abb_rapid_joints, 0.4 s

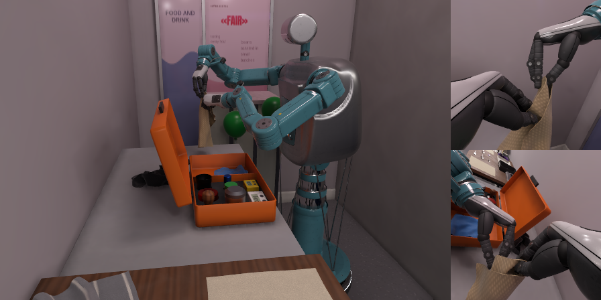R joints 86 41 -50 101 90 -82 6, 509 -128 1099, -8 12 -99, 60 80 5, 0, tips 15 38 125, 21 49 125, 4 48 126. L joints 68 24 -69 120 17 -55 112, 481 -103 1051, 9 -86 -51, -98 1 -19, 0, tips 15 -38 125, 22 -48 125, 5 -47 125. Torso joints 277. Base. Camera 620 1407 1340, -13 -94 -31, -99 14 0
T_ROB_R: MoveAbsJ [85.6,40.8,-50.2,100.7,90.0,-82.2,5.9], vmax, fine, tool0;
T_ROB_R: g_MoveTo 0.0;
T_ROB_R: Set_thumb [15.0,38.5,125.1];
T_ROB_R: Set_index [21.1,49.1,125.3];
T_ROB_R: Set_middle [4.4,48.0,126.1];
T_ROB_L: MoveAbsJ [67.5,23.7,-69.3,120.1,16.9,-54.5,111.8], vmax, fine, tool0;
T_ROB_L: g_MoveTo 0.0;
T_ROB_L: Set_thumb [15.0,-37.7,125.1];
T_ROB_L: Set_index [21.8,-48.5,125.0];
T_ROB_L: Set_middle [4.8,-47.0,125.3];
Set_torso [277.3];
Set_base [0.0,0.0,0.0];

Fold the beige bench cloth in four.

T_ROB_R: MoveAbsJ [83.6,43.8,-48.3,104.1,88.5,-79.4,18.5], vmax, fine, tool0;
T_ROB_R: Set_thumb [16.2,52.2,120.4];
T_ROB_R: Set_index [20.1,41.4,122.2];
T_ROB_R: Set_middle [4.0,43.6,123.9];
T_ROB_L: MoveAbsJ [73.6,24.1,-69.1,122.0,23.4,-62.5,108.9], vmax, fine, tool0;
T_ROB_L: Set_thumb [15.7,-52.3,120.4];
T_ROB_L: Set_index [20.3,-40.3,121.3];
T_ROB_L: Set_middle [4.9,-43.0,123.3];
